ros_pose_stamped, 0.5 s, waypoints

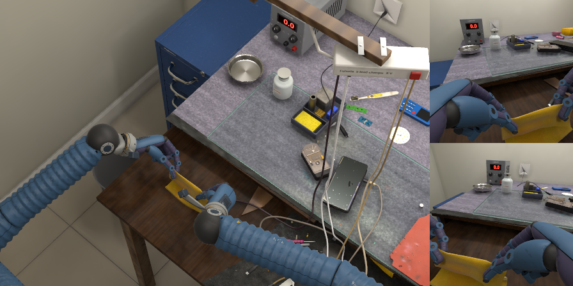R 615 334 55, 8 63 -77, 99 -14 -1, 0, tips 16 25 145, 15 44 143, 6 37 68, -9 36 57. L 614 450 55, 4 -64 -77, -100 -7 1, 0, tips 17 -33 145, 16 -51 141, 7 -37 67, -9 -35 58. Camera -44 -324 1731, 40 37 -84, 65 -76 -2
right_pose: {position: {x: 0.6153, y: 0.3338, z: 0.0548}, orientation: {x: -0.710, y: -0.618, z: -0.254, w: 0.225}}
right_gripper: {position: 0.0002}
right_thumb: {thumb_x: 0.0162, thumb_y: 0.0252, thumb_z: 0.1448}
right_index: {index_x: 0.0155, index_y: 0.0435, index_z: 0.1429}
right_middle: {middle_x: 0.0063, middle_y: 0.0374, middle_z: 0.0681}
right_ring: {ring_x: -0.0088, ring_y: 0.0361, ring_z: 0.0573}
left_pose: {position: {x: 0.6143, y: 0.4502, z: 0.0548}, orientation: {x: 0.687, y: -0.640, z: 0.248, w: 0.236}}
left_gripper: {position: 0.0000}
left_thumb: {thumb_x: 0.0172, thumb_y: -0.0332, thumb_z: 0.1448}
left_index: {index_x: 0.0158, index_y: -0.0512, index_z: 0.1413}
left_middle: {middle_x: 0.0065, middle_y: -0.0371, middle_z: 0.0666}
left_ring: {ring_x: -0.0089, ring_y: -0.0353, ring_z: 0.0576}

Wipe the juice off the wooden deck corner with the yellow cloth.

right_pose: {position: {x: 0.6113, y: 0.3250, z: 0.0408}, orientation: {x: -0.715, y: -0.622, z: -0.208, w: 0.242}}
right_gripper: {position: 0.0000}
right_thumb: {thumb_x: 0.0157, thumb_y: 0.0455, thumb_z: 0.1436}
right_index: {index_x: 0.0190, index_y: 0.0236, index_z: 0.1320}
right_middle: {middle_x: 0.0065, middle_y: 0.0368, middle_z: 0.0659}
right_ring: {ring_x: -0.0088, ring_y: 0.0361, ring_z: 0.0572}
left_pose: {position: {x: 0.5926, y: 0.4397, z: 0.0461}, orientation: {x: 0.703, y: -0.623, z: 0.224, w: 0.259}}
left_thumb: {thumb_x: 0.0163, thumb_y: -0.0507, thumb_z: 0.1426}
left_index: {index_x: 0.0174, index_y: -0.0358, index_z: 0.1339}
left_middle: {middle_x: 0.0069, middle_y: -0.0368, middle_z: 0.0661}
left_ring: {ring_x: -0.0089, ring_y: -0.0348, ring_z: 0.0582}
